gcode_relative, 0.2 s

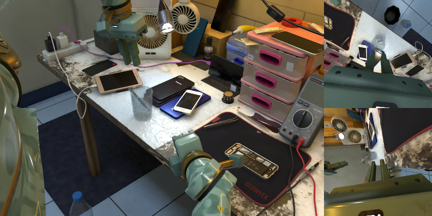R 452 298 58, 12 93 -34, 18 -36 -92, 13. L 401 509 187, 19 0 -98, -61 78 -12, 18. Camera 215 -235 568, 28 77 -57, 94 -34 0

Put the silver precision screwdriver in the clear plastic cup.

T2 G91 G1 X0.2 Y-0.2 Z0.9
